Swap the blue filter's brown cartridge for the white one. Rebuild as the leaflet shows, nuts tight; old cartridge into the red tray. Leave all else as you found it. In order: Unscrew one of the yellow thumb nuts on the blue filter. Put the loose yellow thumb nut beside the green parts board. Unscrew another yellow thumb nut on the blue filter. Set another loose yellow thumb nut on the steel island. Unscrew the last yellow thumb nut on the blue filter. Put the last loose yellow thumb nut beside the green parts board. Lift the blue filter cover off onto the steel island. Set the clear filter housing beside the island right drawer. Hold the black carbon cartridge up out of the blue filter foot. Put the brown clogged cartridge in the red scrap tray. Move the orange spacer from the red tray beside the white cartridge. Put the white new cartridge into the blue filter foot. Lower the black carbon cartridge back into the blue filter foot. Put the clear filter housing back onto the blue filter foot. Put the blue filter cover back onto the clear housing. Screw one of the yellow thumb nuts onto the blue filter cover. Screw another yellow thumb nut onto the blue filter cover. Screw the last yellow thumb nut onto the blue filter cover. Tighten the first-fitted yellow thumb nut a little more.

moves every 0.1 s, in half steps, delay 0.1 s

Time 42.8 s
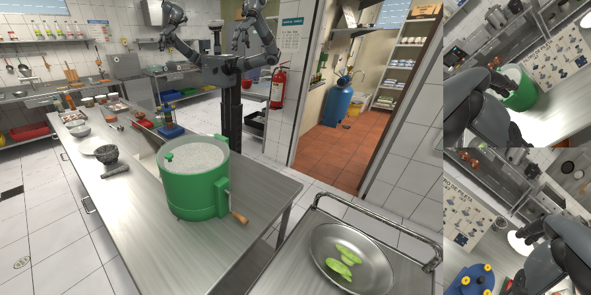C531 R413514588500600499430500428096t517487622i529606623m506607625r487540567e392499681 L526514533500600503567498574096t517513622i529394623m506393625r487460567e582533591

L480532484505492497500e496510493
L478536483503492497500e493510487
L476540483505492497500e493508489
L474542484505492497500e493508489
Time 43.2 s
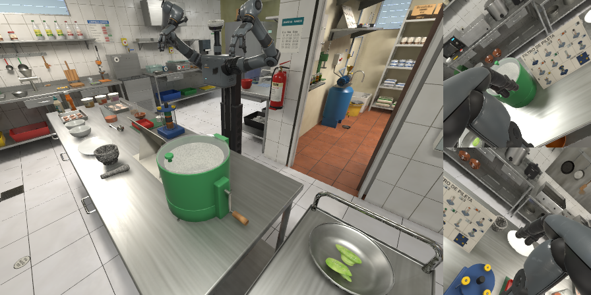C531 R413514588500600499430500428096t517487622i529606623m506607625r487540567e392499681 L522521529502600507563494578096t517513622i529394623m506393625r487460567e581534589

L469546482505490497500e493510489
L469550482505490497500e491510486
L467554483505490495500e491510486
L463556484505490495500e491508488
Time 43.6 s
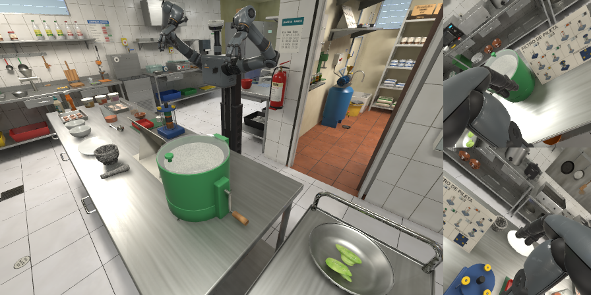C531 R413514588500600499430499428096t517487622i529606623m506607625r487540567e392499681 L515531525504599512557488581096t517513622i529394623m506393625r487460567e579536586

L462560488505492495500e491510488
L463562490505492495500e488512484
L463564490505490495500e488512484
L461566491503490495500e486510483
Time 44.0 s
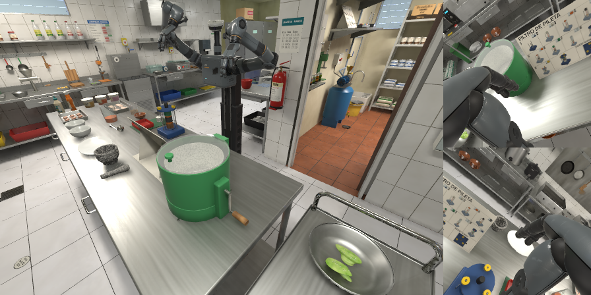C531 R413514588500600499430499428096t517487622i529606623m506607625r487540567e392499681 L506546522508598517549481585096t517513622i529394623m506393625r487460567e576538582

L460568495503492493500e486512483
L458564497503492495500e486508485
L458562497501492498500e486510485
L456558498498492500500e486512485
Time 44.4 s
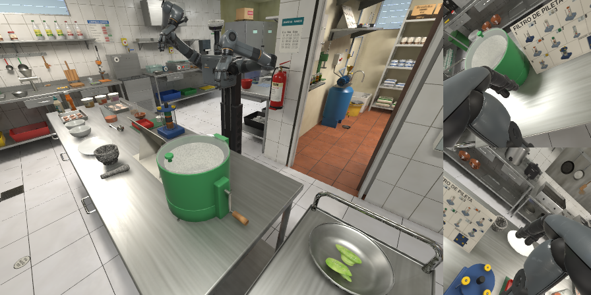C531 R413515588500600499430499428096t517487622i529606623m506607625r487540567e392499681 L498558521511597520544477587096t517513622i529394623m506393625r487460567e574539580

L454554498e486518483
L451550499497496503500e481516480
L447544502495496503500e479512480
L444542505495498505500e479514480
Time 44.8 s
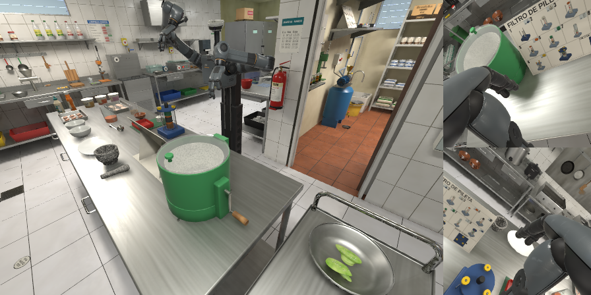C531 R413514588500600499430499428096t517487622i529606623m506607625r487540567e392499681 L488570520510598519540478589096t517513622i529394623m506393625r487460567e570542576

L440538508495500505500e479514480
L441536512495502505500e475504481
L442536515495502505500e476498483
L442532517495502505500e478494485
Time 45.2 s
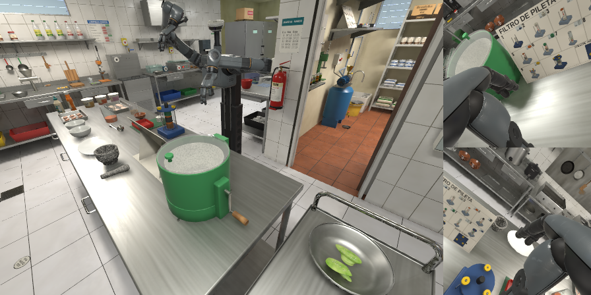C531 R413515588500600499430500428096t517487622i529606623m506607625r487540567e392499681 L475579522508598516540483590096t517513622i529394623m506393625r487460567e565544571

L443530519495504505500e478494485
L445528521495506505500e476494485
L450526524495506505500e481494488
L454524525495506505500e481490490
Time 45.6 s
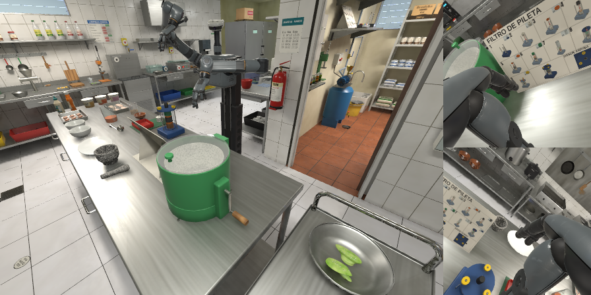C531 R413514588500600499430499428096t517487622i529606623m506607625r487540567e392499681 L462586526505599512543487589096t517513622i529394623m506393625r487460567e559543567

L457522526495506505500e479486490
L461520527495506503500e477484491
L465518527495504503500e480482492
L469516526495504503500e482482494
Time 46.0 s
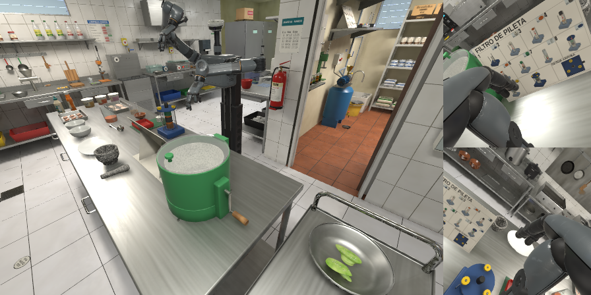C531 R413515588500600500430500428096t517487622i529606623m506607625r487540567e392499681 L452591531503600508548492587096t517513622i529394623m506393625r487460567e554540565

L471516525497506503500e482482494
L477516524497506503500e483484496
L481514523497506503500e485484497
L484512520e489482498
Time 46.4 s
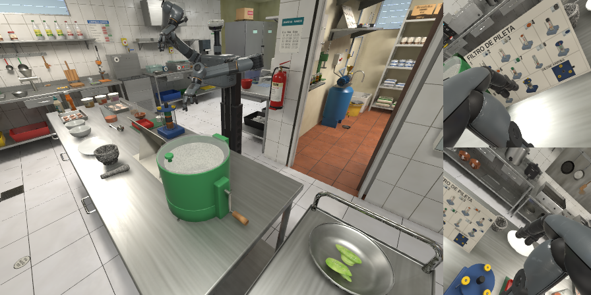C531 R413514588500600499430500428096t517487622i529606623m506607625r487540567e392499681 L446594536501600504551496586096t517513622i529394623m506393625r487460567e550537564

L488510517498504500500e489484498
L490510517496504501500e487486499
L491510516e494484499
L493506514498504500500e494488499
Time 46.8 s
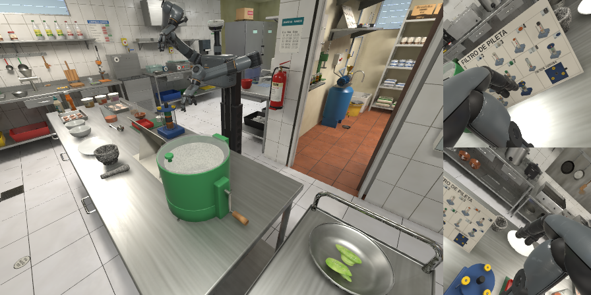C531 R413514588500600500430500428096t517487622i529606623m506607625r487540567e392499681 L443597540501600502554498584096t517513622i529394623m506393625r487460567e547533563

L494506510e494490499
L497506507498502500500e496490501
L497504507e498492500
L499502506e498494500
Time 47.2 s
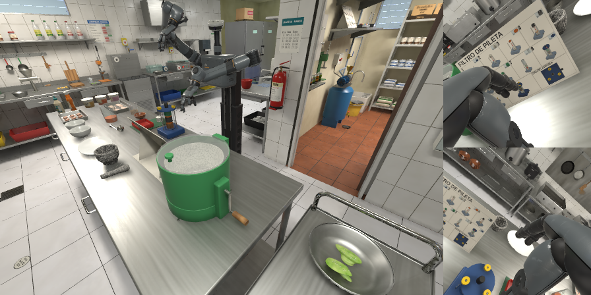C531 R413515588500600499430500428096t517487622i529606623m506607625r487540567e392499681 L441598543500600500556500583096t517513622i529394623m506393625r487460567e546531563

L499500504
hold
hold
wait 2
R504502499500500498500
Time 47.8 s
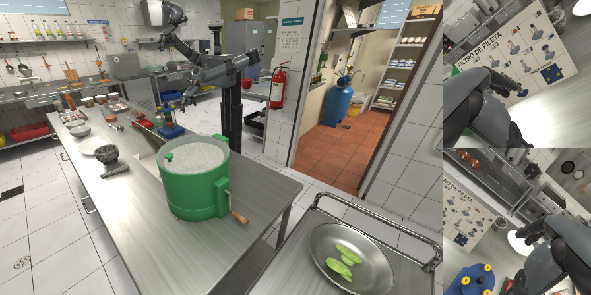C531 R413515588500600499430500428096t517487622i529606623m506607625r487540567e392499681 L441599543500600500556500583096t517513622i529394623m506393625r487460567e545530563

R507504496496502493500
R512506491493504489500
R518510488492504485500e499502502
R523512484489506480500e499502502
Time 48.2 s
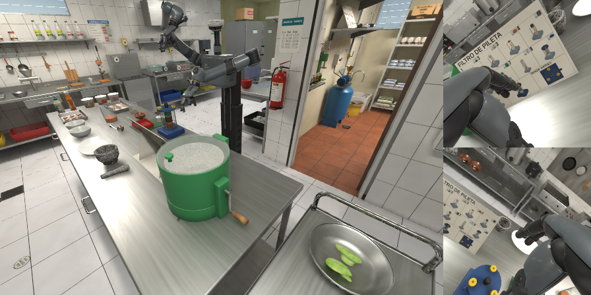C531 R416516586507600496429502430096t517487622i529606623m506607625r487540567e392500680 L441599543500600500556500583096t517513622i529394623m506393625r487460567e545530563

R529512483488508474500e495506503 L500500500
R533514482486510468500e492508502
R538514479488512464500e492510502
R542512478486514458500e492510500
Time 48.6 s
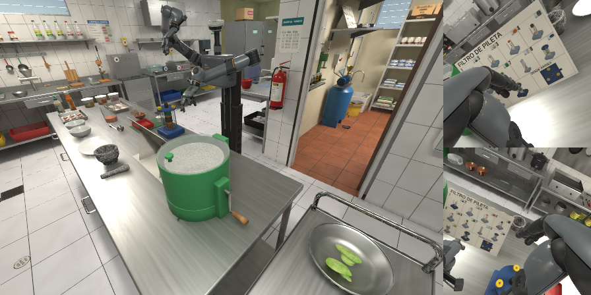C531 R423518582526596486426510434096t517487622i529606623m506607625r487540567e391501681 L441599543500600500556500583096t517513622i529394623m506393625r487460567e545530563

R548512477487518452500e490512502
R550508478487522445500e488512503
R553502480490526439500e488514503 L500500502
R553496480492528432500e488514503
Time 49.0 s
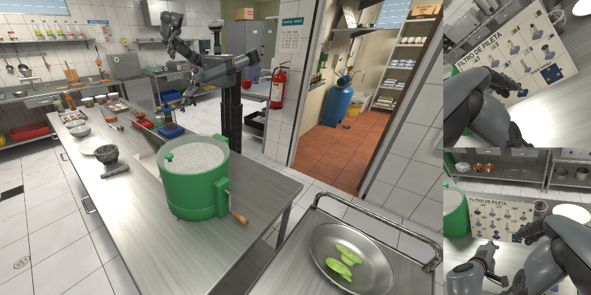C531 R434520577556578472425533443096t517487622i529606623m506607625r487540567e389503681 L441599543500600500556500583096t517513622i529394623m506393625r487460567e545530563

R550492478497532425500e486516503
R546484479501536418500e487514505
R543474480506538412500e489514505
R539466481513542405500e489514505
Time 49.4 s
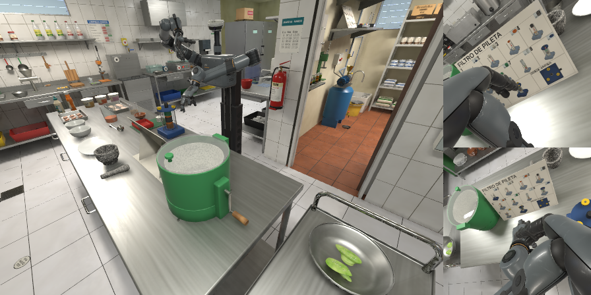C531 R447515571582530451449578463096t517487622i529606623m506607625r487540567e386506682 L441599544500600500556500583096t517513622i529394623m506393625r487460567e545530563

R530458481520544399500e489512505
R522452481526544391500e489512507
R510448479533544386500e491510506
R497448478540544380500e493508506
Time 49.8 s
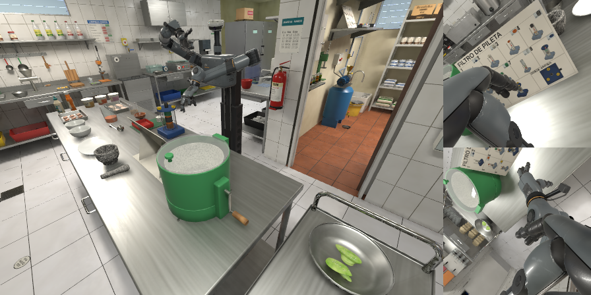C531 R452504566568485428506599485096t517487622i529606623m506607625r487540567e385508682 L441599544500600500556500583096t517513622i529394623m506393625r487460567e545530563

R486450476546544379500e495506505
R476458475552542379500e497504505
R467470475554538379500e497502505
R462484476558538378500e497500507
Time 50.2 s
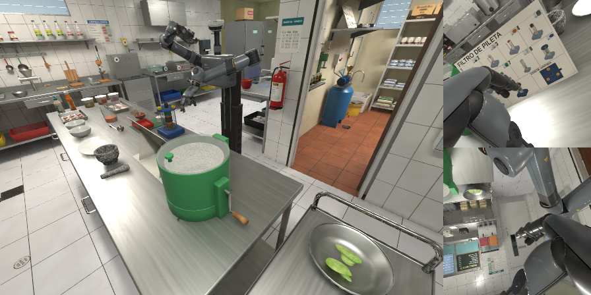C531 R446494560519476405582558502096t517487622i529606623m506607625r487540567e384509683 L441599544500600500556500583096t517513622i529394623m506393625r487460567e545530563

R455504475560538379500e497500507
R451522476563540381500
R450540479565542380500
R451556485565544382500
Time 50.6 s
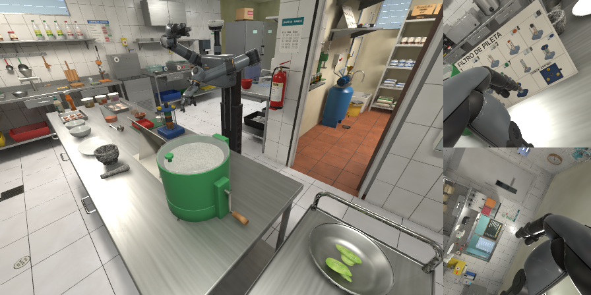C531 R435498554487524404594473480096t517487622i529606623m506607625r487540567e384508684 L441599544500600500556500583096t517513622i529394623m506393625r487460567e545530563

R457572491566546384500
R461586501566548388500
R467600510569554392500
R472612519570560395500e500500502
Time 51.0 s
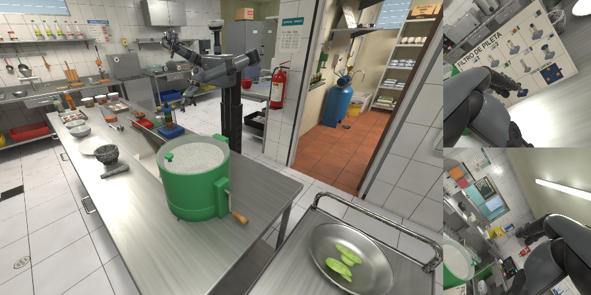C531 R426520554506578438522438424096t517487622i529606623m506607625r487540567e384508686 L441599544500600500556500583096t517513622i529394623m506393625r487460567e545530563

R473622527572568401500e500502498
R471626535572576413500e501502494
R469628544572578428500e501502487
R464624547567582445500e502506481
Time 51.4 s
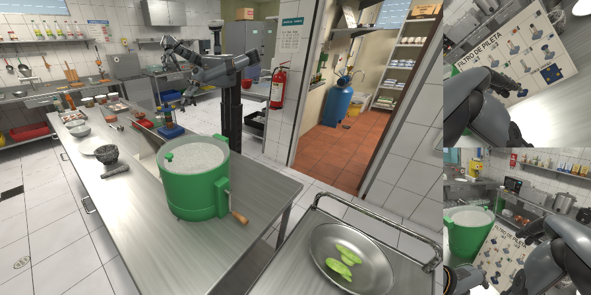C531 R421544561537587468455487412096t517487622i529606623m506607625r487540567e383508685 L441599544500600500556500583096t517513622i529394623m506393625r487460567e545530563

R458610549561580463500e502512475
R452598548555578479500e502516473
R449582545548572493500e503516469
R446568543542566503500e503518469
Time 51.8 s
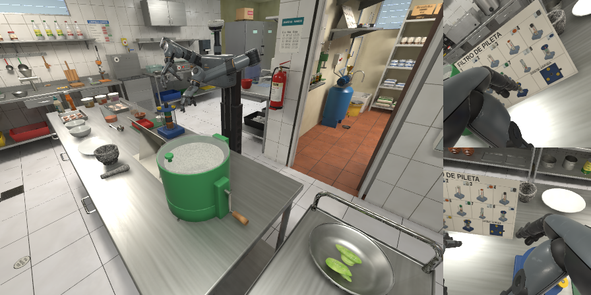C531 R410570574544588481414536464096t517487622i529606623m506607625r487540567e383512679 L441599544500600500556500583096t517513622i529394623m506393625r487460567e545530563

R448556543535560510500e503518470
R452546542530554516500e503518470
R454534539527550518500e504520472
R459526536523546519500e504520474
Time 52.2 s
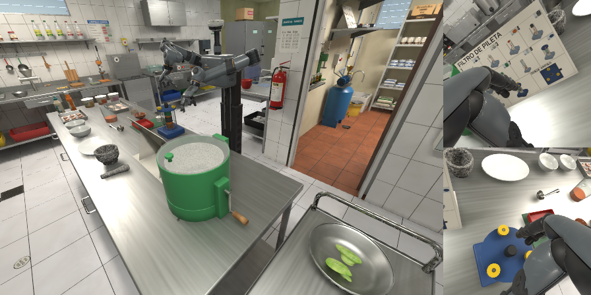C531 R400580582531594486406532507096t517487622i529606623m506607625r487540567e384515675 L441599544500600500556500583096t517513622i529394623m506393625r487460567e545530563

R464520533521540520500e505518476
R468514530517536521500e503516479
R471510527515530519500e504514481
R477506524512526518500e503512485
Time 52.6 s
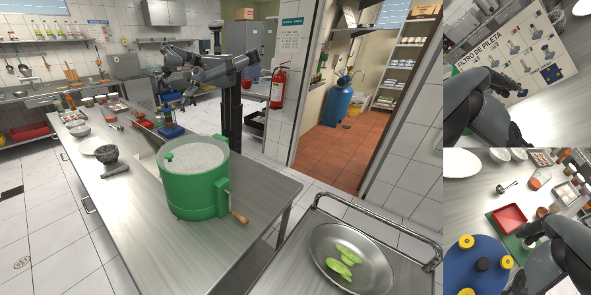C531 R391584591513599494410514542096t517487622i529606623m506607625r487540567e384519670 L441599544500600500556500583096t517513622i529394623m506393625r487460567e545530563

R482502521510522516500e503512487
R486502518508516515500e502510489
R491502512507512511500e502508491
R494500510506508507500
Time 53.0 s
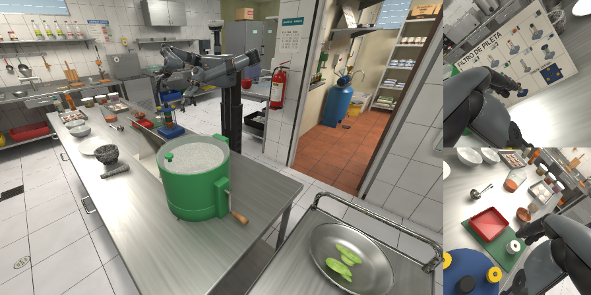C531 R388585595502600499416502554096t517487622i529606623m506607625r487540567e385522668 L441599544500600500556500583096t517513622i529394623m506393625r487460567e545530563

R497500505503504503500
R499498502500502502500
hold
R500500500
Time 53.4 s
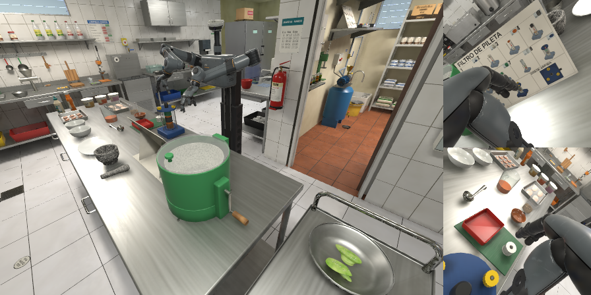C531 R387585595500600500417500556096t517487622i529606623m506607625r487540567e385522667 L441599544500600500556500583096t517513622i529394623m506393625r487460567e545530563

hold
R500502500t500503501i500498501m500497500
R500512500t500508502i499492501m500492500
R500524500t500512501i499489501m500488500e503498497
R500528500t500510501i499488500m500488500e509488494
R502526500t500511500i499489500m500488500e513484493
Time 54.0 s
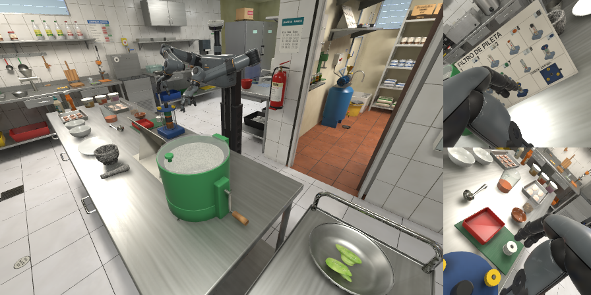C531 R387588595500600500417500556087t517495624i528598625m506599625r487540567e385522667 L441599544500600500556500583096t517513622i529394623m506393625r487460567e545530563

R504528501t500511500i499488500m500488500e513484493
R502528500t500511500i499488500m500488500e506496492
R500526500t500511500i499489500m500488500e501506494
R500528500t500510500i500495500m500495500
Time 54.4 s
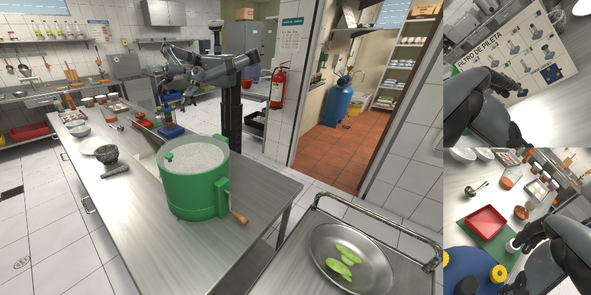C531 R387594595500600500417500556058t517508624i527582625m506584625r487540567e388519665 L441599544500600500556500583096t517513622i529394623m506393625r487460567e545530563

R502528500500500498500t500503500i500496500m500495500
R502528500t500502500
R500524502t500502500i500497500r500500499
R500520502t501515497i499492498m500493498r500500497
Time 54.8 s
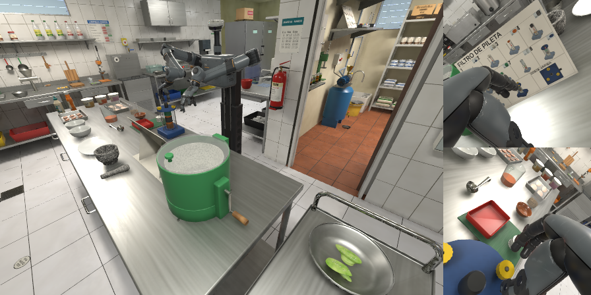C531 R388601595501600500417500556043t517516624i526575625m506575625r487540567e387523663 L441599544500600500556500583096t517513622i529394623m506393625r487460567e545530563

R500518500t500502500i500499500m500499500r500500499
R500516500i500502500m500502500r500500501
R500516500t499494501
R500514500
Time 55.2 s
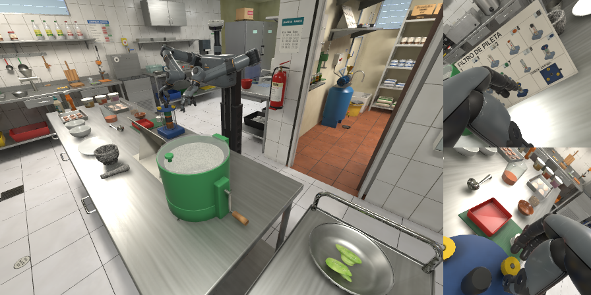C531 R387604595501600500417500556036t517521623i526573624m506573624r487540566e387525663 L441599544500600500556500583096t517513622i529394623m506393625r487460567e545530563

R500508502
R502504501
hold
R500500500
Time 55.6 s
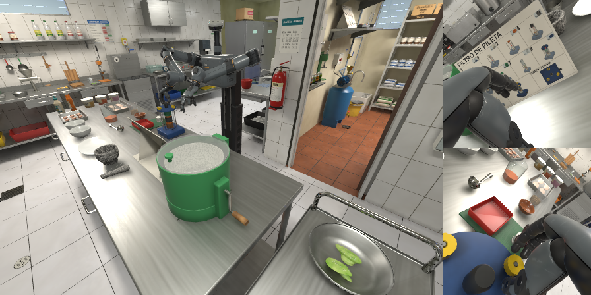C531 R388606595500600500417500556040t517518624i526575624m506575624r487540567e387526662 L441599544500600500556500583096t517513622i529394623m506393625r487460567e545530563

Rt500504500i500498500m500498500
Rt500506500i500496500m500496500
R498500500t500506500i500496500m500496500
Rt500505500i500496500m500496500
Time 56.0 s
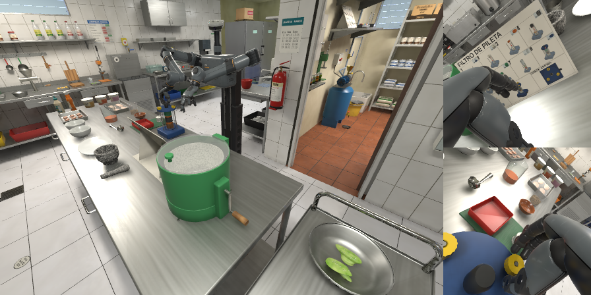C531 R388606595500600500417500556033t517523624i526572624m506573624r487540567e387526662 L441599544500600500556500583096t517513622i529394623m506393625r487460567e545530563

Rt500504500i500496500m500496500
Rt500504500i500496500m500496500
R500500500500498500500t500499500i500496500m500496500
R500500500500486500500i500501500m500496500
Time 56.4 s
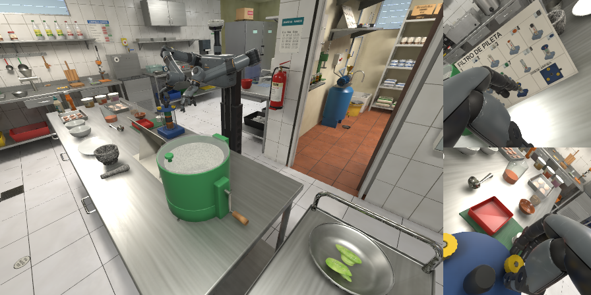C531 R387606595500600500417500556025t517526624i525568625m506567624r487540567e387526662 L441599544500600500556500583096t517513622i529394623m506393625r487460567e545530563

R500500500500472500500m500496500
R500500500500452500500t501508498i500497499m500498499r500500499e488484527
R500500500498434500500t501516497i499492499m500495498r500500497
R500500500498422500500t501514497i499493499m500496498
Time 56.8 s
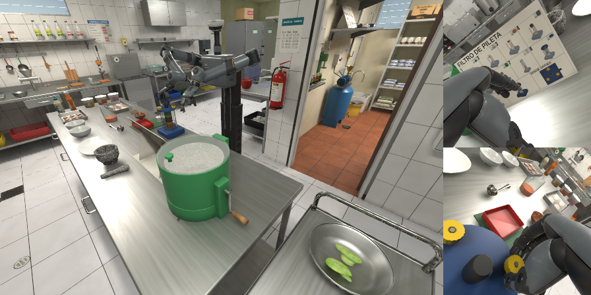C531 R387607595500600500405500531023t517527623i525567624m506566624r487540566e385524665 L441599544500600500556500583096t517513622i529394623m506393625r487460567e545530563

R498500500498416499500t501514497m500494498r500500497e475480561
R498500500500422498500t501516496i499493498r500500497
R498500500500436500500t502518495i499492498m500493497r500500497
R500500500498464500500t502520493i499491497m500492496r500500497
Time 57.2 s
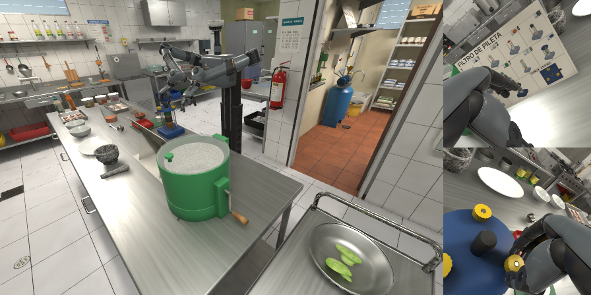C531 R388606595500600500404500473022t517528624i525566625m506565624r487540562e380520678 L441599544500600500556500583096t517513622i529394623m506393625r487460567e545530563

Rm500492497r500500497
R498500499500498500500t501516495i499492498m500493498
Rt501513496i500494498m500495498r500501498
Rt501514496i500493498m500494498r500501498
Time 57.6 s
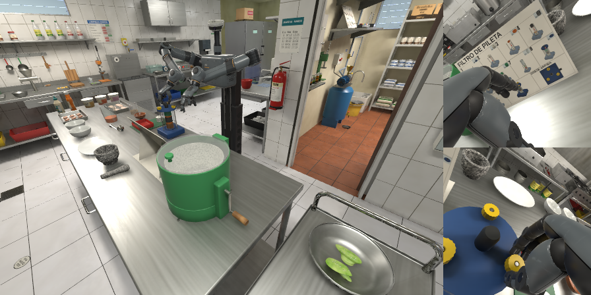C531 R388607595500600500408500462021t517528623i525566624m506565624r487540559e378521682 L441599544500600500556500583096t517513622i529394623m506393625r487460567e545530563

Rt501512497i500495498m500495498
R500498498t500504499i500498500m500498500r500499500
R500496498t500499500i500501500m500501500r500499501
Ri500501500m500502500
R500498500500506500500t500499500i500502500m500502500r500500501
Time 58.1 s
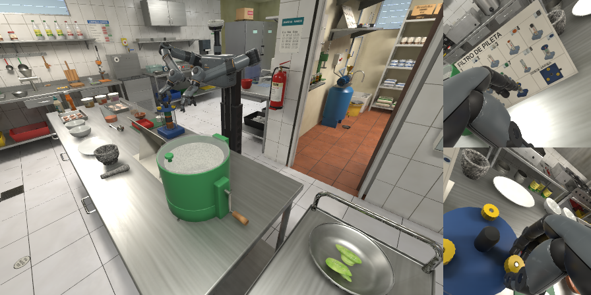C531 R387606595500600500407500462025t517526623i525567624m506566624r487540558e378521682 L441599544500600500556500583096t517513622i529394623m506393625r487460567e545530563

R500498500500528500500t500499500i500503500m500503500
R499500496500546500500t500495500i500505500m500505500r500500502
R505500478500534500500r500500504
R507500461r500500506e519504457
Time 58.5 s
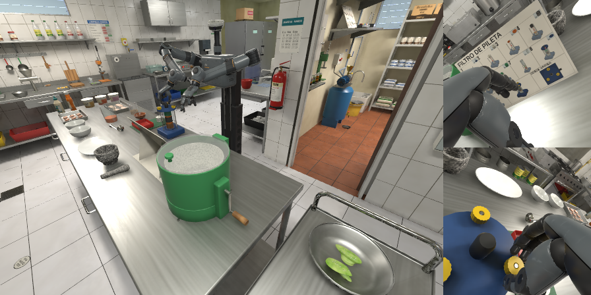C531 R387606594500600499401500484032t516522624i526571624m506571624r487540560e380521677 L441599544500600500556500583096t517513622i529394623m506393625r487460567e545530563

R486500468r500500505e511502477
R464500488m500501500r500500504e500502500
R473500518
R492500545
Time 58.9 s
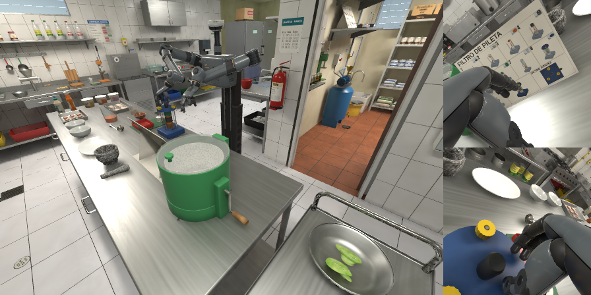C531 R384606589500600500401500486036t517520624i526572624m506573624r487540566e382522672 L441599543500600500556500583096t517513622i529394623m506393625r487460567e545530563

R493500557
R489500560
R517500547t494508499 L497498505
R551500523t496508499 L493498504500502500500
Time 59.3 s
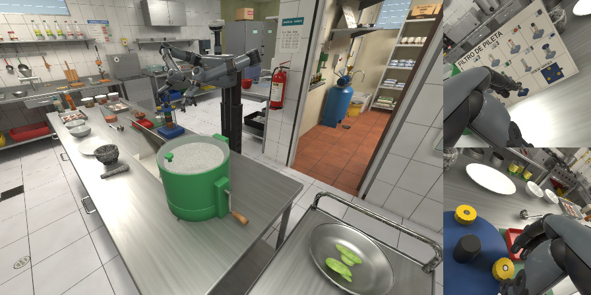C531 R384606599500600500401500486039t517517624i526572624m506573624r487540566e379521681 L442599543500600500556500583096t517513622i529394623m506393625r487460567e545530563

R548502485502500500500t500502500e515494466
R528500452 L505502495
R521498438i500498500
R513502440i499492500 L507502494500498500500
